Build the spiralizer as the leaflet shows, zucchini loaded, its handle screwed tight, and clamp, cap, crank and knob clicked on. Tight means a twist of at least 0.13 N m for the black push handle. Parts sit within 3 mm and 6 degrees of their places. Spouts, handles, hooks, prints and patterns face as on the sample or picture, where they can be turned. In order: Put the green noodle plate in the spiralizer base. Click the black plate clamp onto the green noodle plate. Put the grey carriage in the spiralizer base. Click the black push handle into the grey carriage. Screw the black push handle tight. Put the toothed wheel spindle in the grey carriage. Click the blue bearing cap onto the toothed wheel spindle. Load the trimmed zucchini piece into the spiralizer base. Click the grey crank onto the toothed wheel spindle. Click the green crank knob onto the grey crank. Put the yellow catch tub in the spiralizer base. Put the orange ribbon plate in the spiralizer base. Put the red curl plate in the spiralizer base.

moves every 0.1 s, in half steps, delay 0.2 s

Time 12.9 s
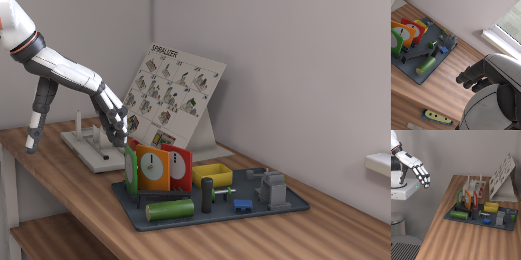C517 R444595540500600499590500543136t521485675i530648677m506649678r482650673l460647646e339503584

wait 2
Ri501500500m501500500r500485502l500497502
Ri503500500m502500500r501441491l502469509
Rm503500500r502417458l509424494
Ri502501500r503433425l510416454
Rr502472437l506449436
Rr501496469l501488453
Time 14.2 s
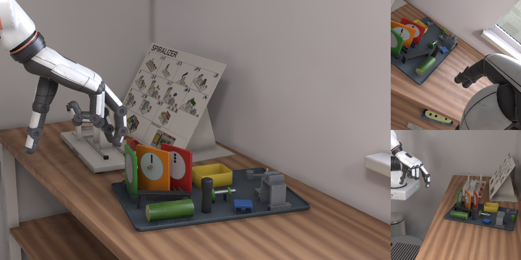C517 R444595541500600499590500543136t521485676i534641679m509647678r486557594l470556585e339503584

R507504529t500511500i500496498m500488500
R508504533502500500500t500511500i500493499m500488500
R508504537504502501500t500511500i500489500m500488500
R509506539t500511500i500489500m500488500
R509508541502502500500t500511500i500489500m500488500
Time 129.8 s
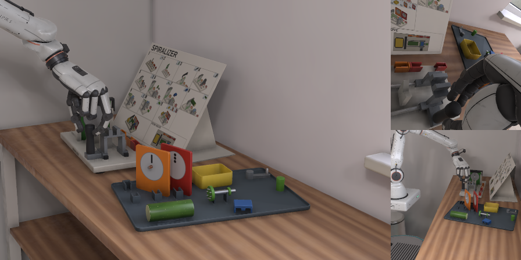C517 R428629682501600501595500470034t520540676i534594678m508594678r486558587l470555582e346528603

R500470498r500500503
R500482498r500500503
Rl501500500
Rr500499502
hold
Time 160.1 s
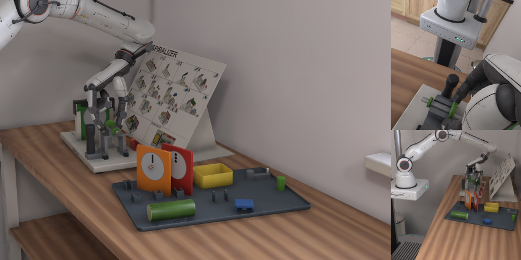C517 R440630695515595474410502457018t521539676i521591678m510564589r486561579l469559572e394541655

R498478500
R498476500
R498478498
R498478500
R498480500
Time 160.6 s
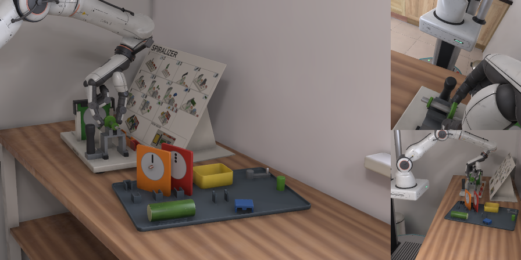C517 R440626695515595474410502457018t521539676i521591678m510564589r486561579l469559572e394540655

R500496498
R499514496
R501520494
R503516491
R501514494
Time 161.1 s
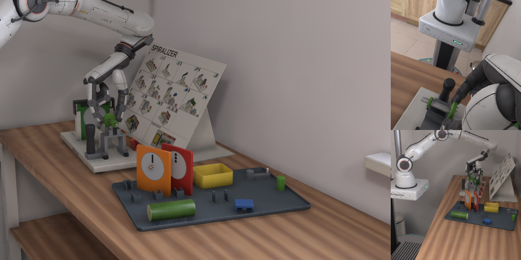C517 R440627695515595474410502457018t521539676i521591678m510564589r486561579l469559572e394540655

R498516498502500500500
R498518498
R498518498
R500510498
hold
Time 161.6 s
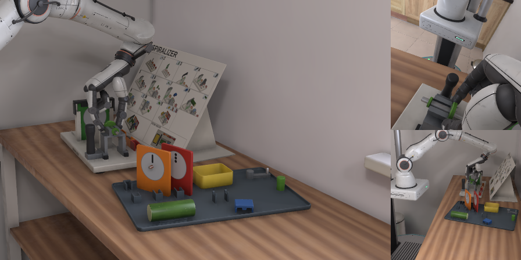C517 R440631695515595474410502457018t521539676i521591678m510564589r486561579l469559572e394541655

hold
Rt502518495i503483495
Rt500499500i500499500
Ri500501500
Rt500499500i500502500
Ri500503500
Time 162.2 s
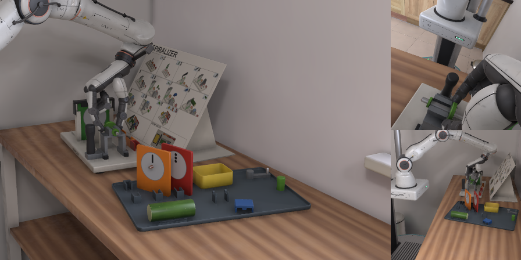C517 R440631695514596474410502457020t521536676i522591678m510564589r486561579l469559572e395542656

Rt500499500i500504501
Rt500497500i499507501m500498506r500498505l501498504
Rt500497500i499509501m500497510l500498504
Rt500499500i499510501m499497511r500496506l501497508
Ri499510501m499500507r500498507l500499505
R499498496i498510501m499502505r500499506l500500504
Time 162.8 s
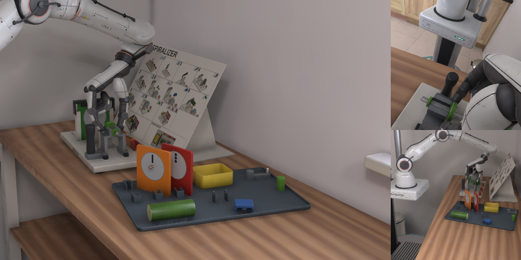C517 R440632696515596474410502457024t521533676i522594677m510561597r486559584l469557576e395542656

R499484496m500500503r500501505l501500502
R499466496i500499500m500500503r500500503l501500502
R497454496i500495500m500500502r500500503l501500502
R498456498l500500502
R500464498i500497500
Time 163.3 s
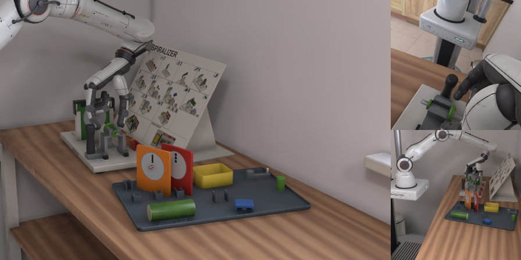C517 R440627695515596475410503457028t521533676i521603678m509561604r486557592l469556582e394539654

R500476498l501499501
Rl501499501
hold
hold
hold
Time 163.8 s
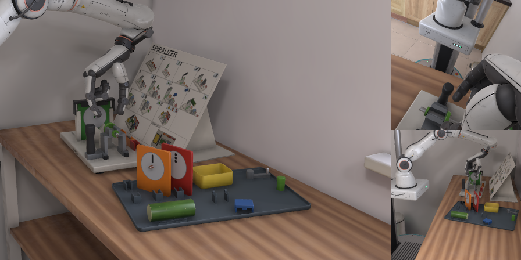C517 R440620695515596475410503457026t521533676i521600678m509562605r486557594l470555585e393538654

Rt500499501i500501501m500500502
Rt500489502i501512502m499501516
Rt500472503i504528503m498513545
Rt500464500i509539499m497554564
Rt500464496i506530497m500582551
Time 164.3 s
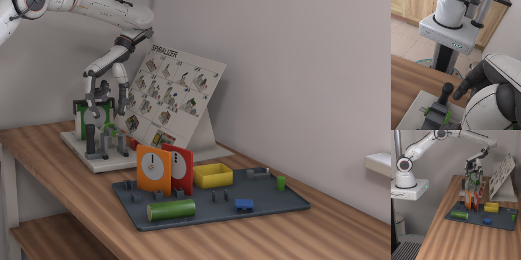C517 R440621695515596475410503457048t521520679i523616681m508563628r486557594l470555585e393538654

Ri508518496m502558524
Rm503532502
Rm501513499
hold
R507490491500494502500t500505502i500494501m500492500
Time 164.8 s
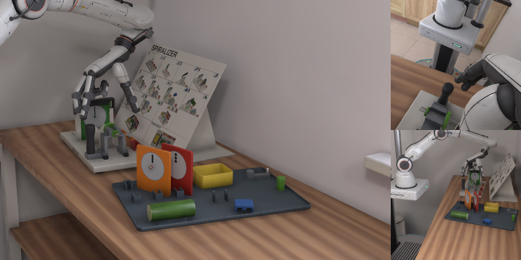C517 R440621695515596475410503457136t521484675i534647678m509645678r486557594l470555585e393538654

R519476479501484504500t500511502i500488501
R531470466501476506500t500511501m500489500
R538474459499470508500t500511500i500495498m500490500
R543482456497466509500i500494499m500488500
R543488456499464506500i500490500m500488500
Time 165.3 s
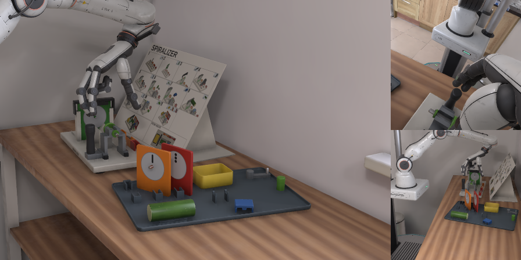C517 R446615689515596478419499442116t521497679i534634679m509634678r486557594l470555585e393537652

R543490454499464506500t500503499i500489500m500488500
R543490454497466507500t500509500i500489500m500488500
R543492456497466507500t500511500i500490500m500488500
R543492456499464508500t500510500i500489500m500488500
R543494456499464508500t500510500i500488500m500494500
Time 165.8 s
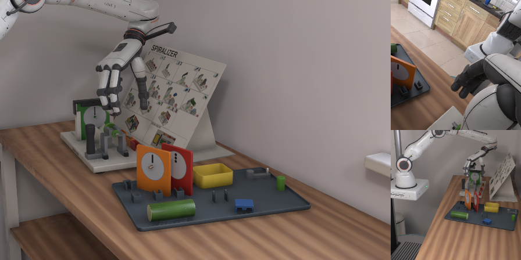C517 R458613678514597482443493418086t521509677i534618678m509613678r486557594l470555585e393533647

R543496456499464506500t500510500i500488500m500494500
R543496456499466506500t500510500i500494500
R543496456499466506500t500510500i500497500
R545498454499464506500t500502499i500497499m500497499
R545498454499464506500t501512498i499492499m500493498r500501497l500501498
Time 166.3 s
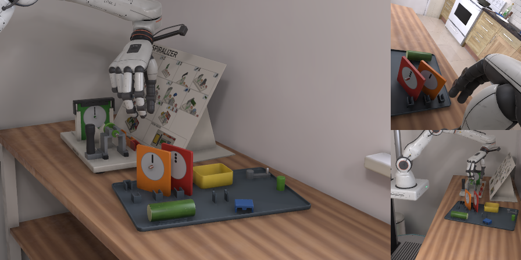C517 R470612666511598487474490404058t521524677i534604678m508604678r486557594l470555585e392528641

R542498458499466506500t500504500i500501500m501500500r500500499l501500500
R544498458499466506500t500507500i500499500m500499500r500500499l500500499
R545500456499464506500t500498501i501504500m500504501r500500501l500500501
R543502456501464506500r500500501l500500501
R543502456501464506500t500498500
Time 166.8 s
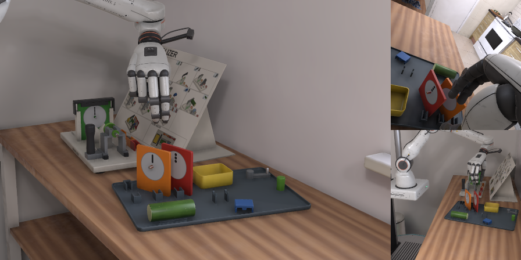C517 R481612656507599489505489401047t522532676i533600678m509601677r486557593l470556584e391525636

R543502456499464506500
R544504458499466506500
R544504458501466506500
R544504458501464504500
R543506456501464504500
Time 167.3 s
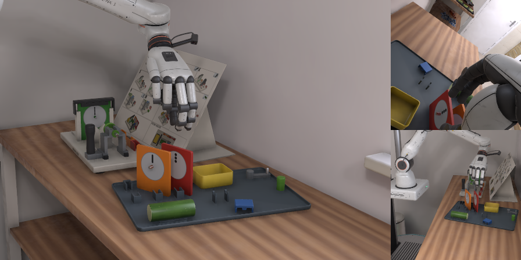C517 R495613643502600491542491410051t522530676i534603678m509603678r486557594l470556585e390520626

R546506458501466506500
R546508458501466506500
R546510458501464504500
R544510458501464504500
R544512458501466506500
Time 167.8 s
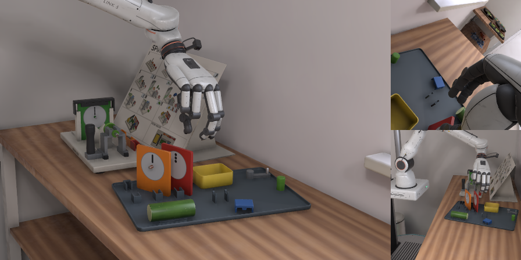C517 R507616631498600490571495429051t522530676i534603678m509603678r486557594l470556585e392519619

R544514458501466506500
R544518460501464504500
R544518460503464504500
R546522458503466506500
R546526458501466506500
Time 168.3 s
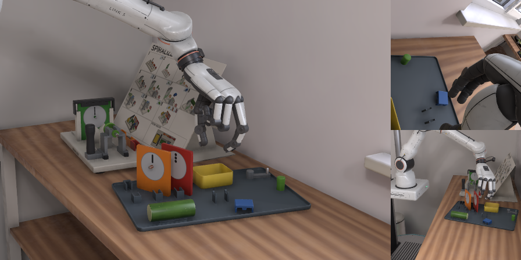C517 R519620620494599489590501457051t522530676i534603678m509603678r486557594l470556585e397521613

R546532460501464504500
R544538460503464504500
R540550461503468504500
R535560468503474504500
R525560478502482502500
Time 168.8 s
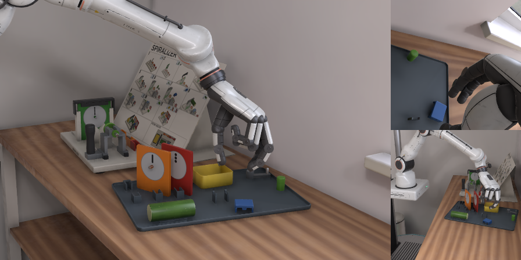C517 R531630608490599486599508489051t522530676i534603678m509603678r486557594l470556585e407528607

R512546488502490500500
R503530495
hold
R496502501500500498500
hold
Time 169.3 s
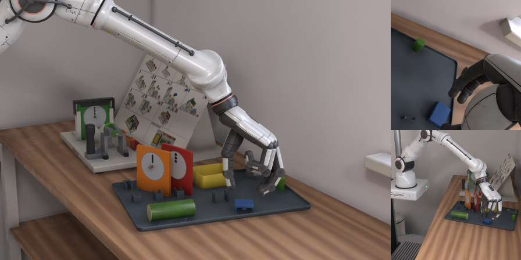C517 R534641605489598486599510499051t522530676i534603678m509603678r486557594l470556585e413534604

hold
hold
hold
R498498502
hold
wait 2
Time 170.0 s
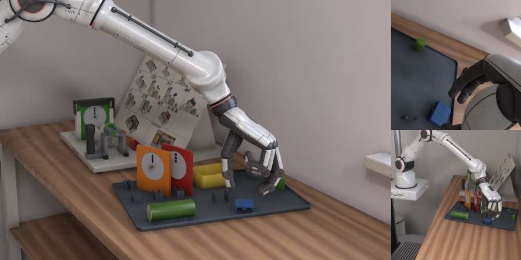C517 R534641605490598486600510499051t522530676i534603678m509603678r486557594l470556585e413533605

R496520501
R494540501
R496548501
R498538500t500503500i500498500m500497500
R498528498t500505500i500496500m500495500
R498512498m500495500
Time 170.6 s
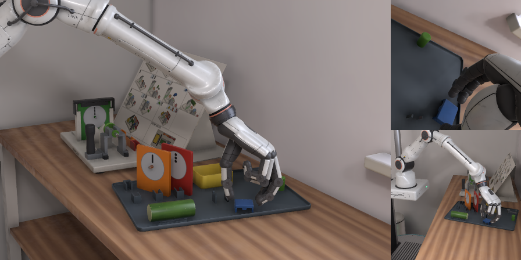C517 R534648606490598486599510499051t522530676i534603678m509603678r486557594l470556585e415536605

Rt500504500i500497501m500495500
Rt500499500i500497501m500495500
R492510499i500496501m500500499
Ri500495500m500501500
Ri500494500
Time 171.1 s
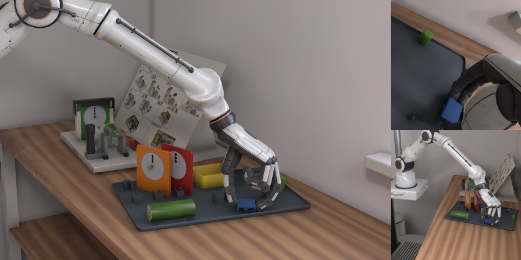C517 R535651606492599486600508499043t522533677i534598678m509596678r486557594l470556585e416537605

Rt500507499i500497499m500496499r500500499l500500499
Rt501520496i499493498m500490497r500500496l500501497
Rt503531492i498488496m500486495l501501496
Rt503531491i498485496m499486495r500500496l501501496
Ri498484496r500500496l501501497
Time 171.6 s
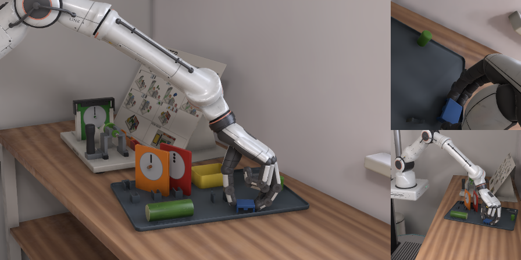C517 R535651606492599486600508499040t521534676i534595678m509595677r486557592l469556583e416537605

Rr500500496l501501497
Rr500501496l501501497
Rt502523494i499488497m500489496l500500498
Rt501508499i500496499m500496499r500500501l500500501
Rt500499500i500501500m500501500
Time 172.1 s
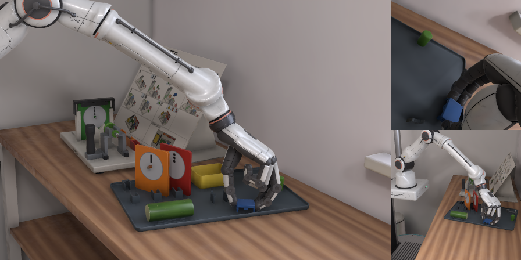C517 R535651606492599486600508499038t521536676i533595678m508595677r486557586l470558577e416537605

Rt500499500r500500502
Rt500499499i500502500m500502500r500500501
Rt500499499i500503500m500503500
Rt500497500i500506501m500505500r500500501l500499501
Rt500497500i500508501m500505500r500500503l500498503
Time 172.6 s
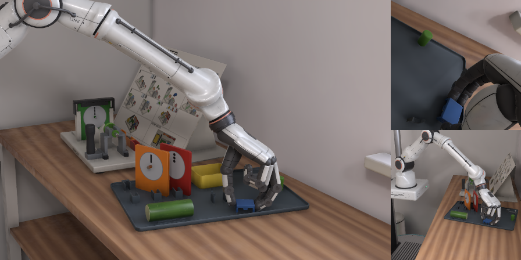C517 R535651606492599486600508499044t521532676i533596677m509598678r486557587l470558578e416537605

R493506497i501509501l501498504
R495494497i501510501r499500503
R498478498i501510502r499500503l500500503
R500466498t500501501i501507502r500500503l500500502
R500458500i500498500r500500502
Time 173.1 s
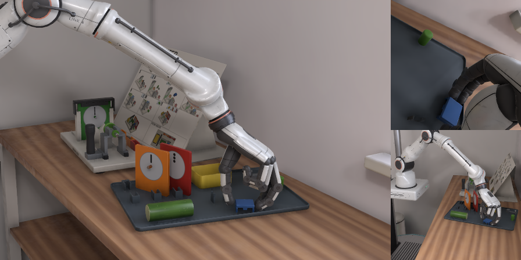C517 R534650605490599486600510499054t521529676i534606678m509603678r486557592l470555583e415536605

R498464500i500495499
R500470500
R500482500
hold
hold
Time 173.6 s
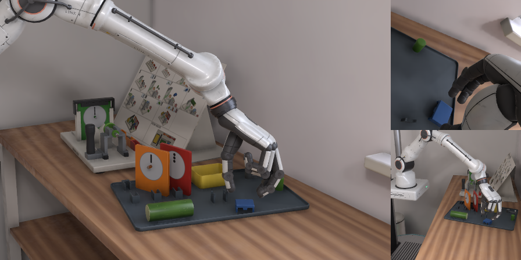C517 R534641605490598486600510499052t521530677i534603678m509603678r486557593l470555584e413534605

R495480505500510500500
R490462512500520498500
R485460519500526498500
R483472521500532498500
R484480523500536498500
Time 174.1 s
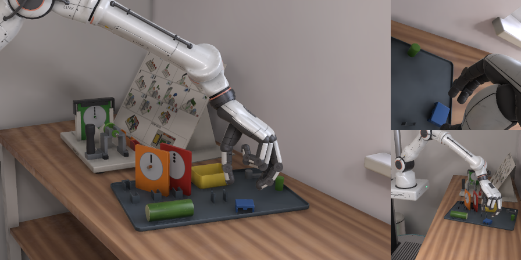C517 R533636608489599488599509486052t521530677i534603678m509603678r486557593l470555584e411531607

R484484523498534498500
R484484523498534498500
R484486523498536498500
R484488523500536498500
R481490521500534498500
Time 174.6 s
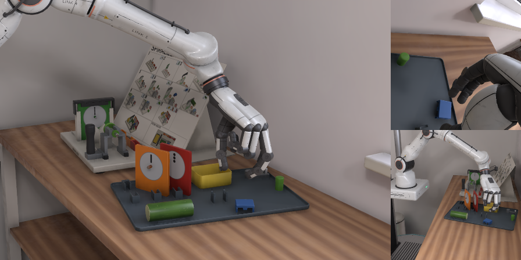C517 R529631614489599491588506454052t521530677i534603678m509603678r486557593l470555584e409530613

R481490521498534500500
R484490523498534500500
R484492523500534498500
R481494521500534498500
R481494521500536500500
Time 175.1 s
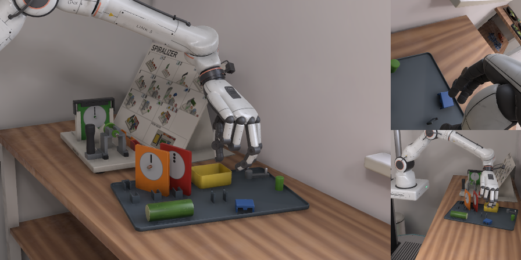C517 R525629620489599495571505430052t521530677i534603678m509603678r486557593l470555584e410532617

R483494521500534500500
R484494523500534500500
R483494521500534498500
R484496523500534498500
R481496521500534500500
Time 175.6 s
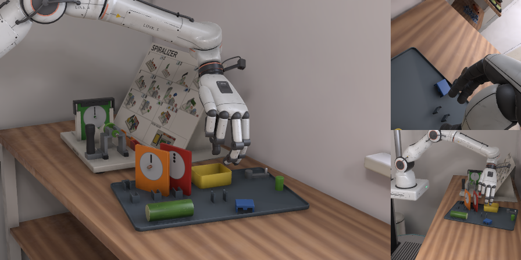C517 R521628626490600499544504410052t521530677i534603678m509603678r486557593l470555584e413537622

R481496521500534500500
R483496521500534500500
R483496521500536500500
R483498519500532500500
R490500512500518500500
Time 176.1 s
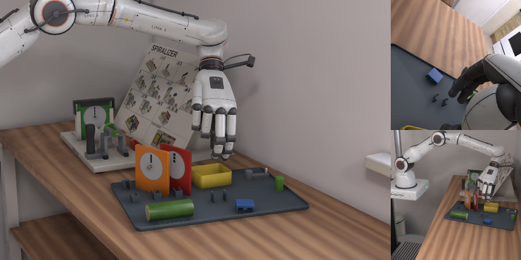C517 R517626633494600503508503400052t521530677i534603678m509603678r486557593l470555584e418545628

R494500503
hold
hold
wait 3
R499498496
hold
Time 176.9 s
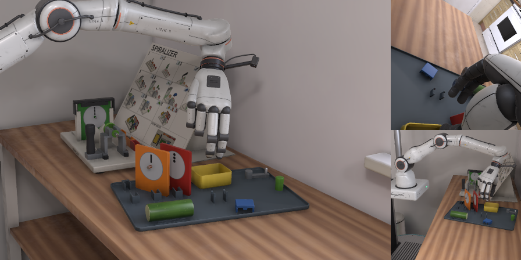C517 R515626635494600503500503400052t521530677i534603678m509603678r486557593l470555584e419548629

hold
hold
B500497500
B501489500
R497498496500502500500 B502477500
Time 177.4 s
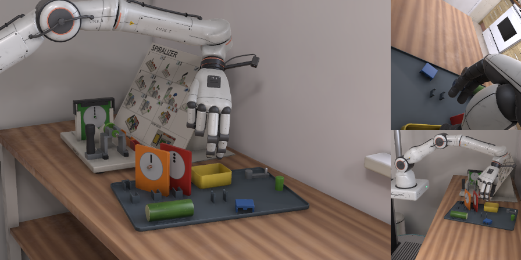C517 R516626635494600503500503400052t521530677i534603678m509603678r486557593l470555584e419548628

B504465500
B505454500
B505447500
B506442500
B507439500
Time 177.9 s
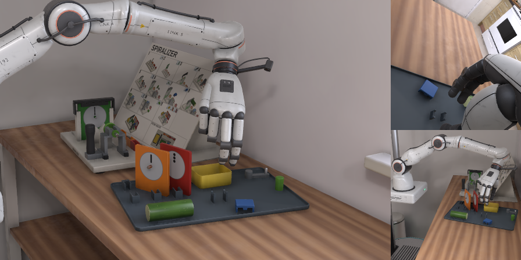C517 R525626619494600503499503400052t521530677i534603678m509603678r486557593l470555584e427548616

B507437500
B506439500
B506443500
R498498500 B505449500
B504457500
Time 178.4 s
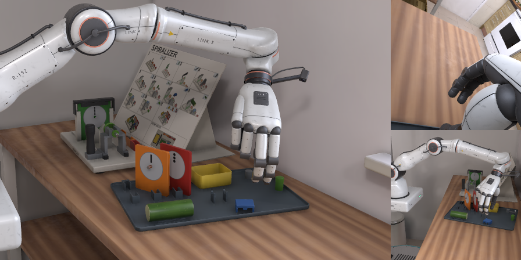C517 R544626588494600503499503400052t521530677i534603678m509603678r486557593l470555584e447548582

B503467500
B503478500
B501490500
hold
hold
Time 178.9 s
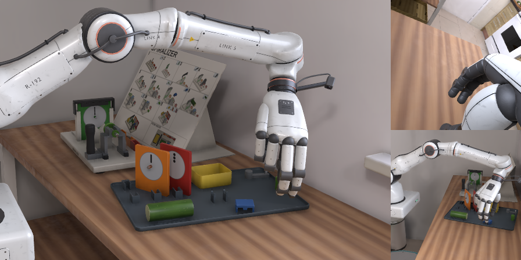C517 R553627574493600504499503400052t521530677i534603678m509603678r486557593l470555584e456548568

hold
hold
R493502507504514497500
R487506516507528493500
R485508521509534490500
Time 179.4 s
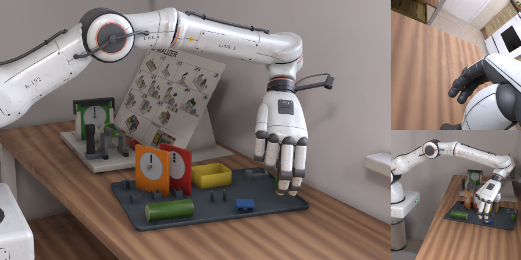C517 R552627575495600504495504400052t521530677i534603678m509603678r486557593l470555584e456549569

R485508521509534492500
R485508521507534495500
R485508519505534495500
R483506521507536495500
R483506519508536497500
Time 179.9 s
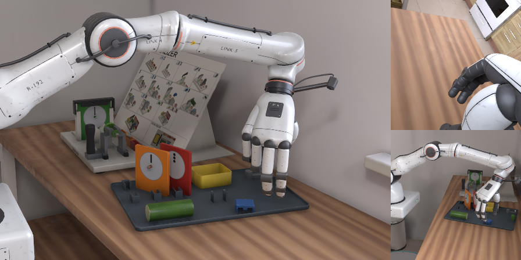C517 R549629582505599511463512408052t521530677i534603678m509603678r486557593l470555584e457551569

R483506519506534499500
R483506521504534497500
R483506521504534497500
R483506521504534499500
R481506521504534501500
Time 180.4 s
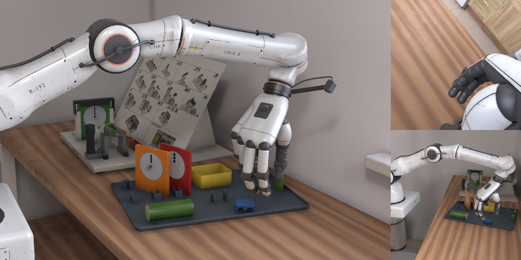C517 R546631587513598512438518424052t521530677i534603678m509603678r486557593l470555584e459554570

R481504521502534502500
R479506522502536502500
R480506524502536502500
R481506521500534502500
R482506523501534504500
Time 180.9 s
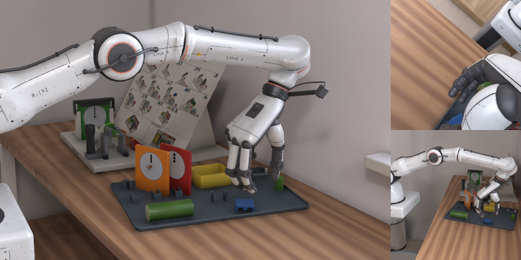C517 R541633594516598509416519450052t521530677i534603678m509603678r486557593l470555584e460558571

R480506524501534504500
R480508524499534504500
R480512526499534506500
R482516523499532506500
R483522519499526506500
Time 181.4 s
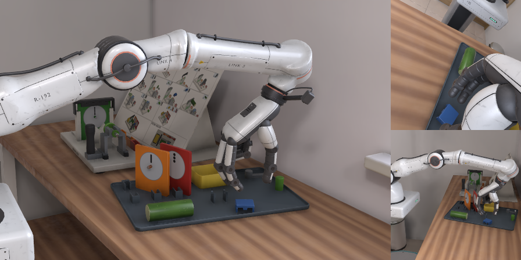C517 R536636602514599502402514484052t521530677i534603678m509603678r486557593l470555584e463565572

R486526515501520504500
R493518507502510502500
hold
hold
hold
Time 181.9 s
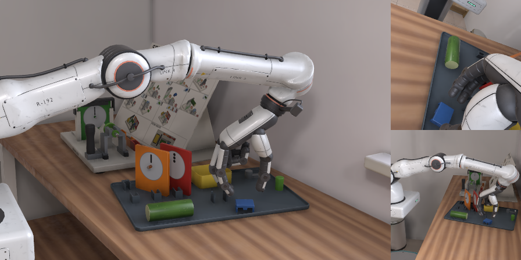C517 R533642605511599499401511500052t521530677i534603678m509603678r486557593l470555584e464568573

R498520498
R498540498500498500500
R500546498
R500538498t500503499i500498500m500498500
R498526498t500505499i500496500m500496500
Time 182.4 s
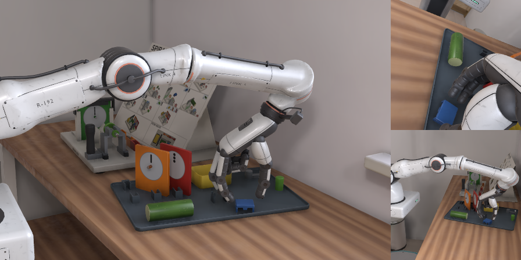C517 R533647605511599500401511499052t521530677i534603678m509603678r486557593l470555584e464569573

R498512498t500505500i500496500m500496500
Ri499496500m500496500
Rt500503500i499496500m500496500
R502504500502498498500t500498500m500501500
Ri500496500
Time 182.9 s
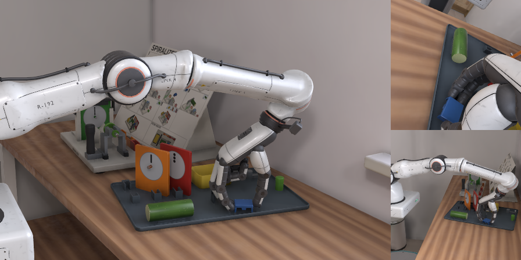C517 R533652605510599500401510499042t521535677i534599678m509598678r486557593l470555584e464571573

Rt501506499i500499500m500497499
Rt502518496i499494499m500491498r500501497l500501497
Rt503529493i498489497m500486496r500500496l501501496
Rt502530491i498485496m500486495r500500496
Rm499485495r500500496l501501496
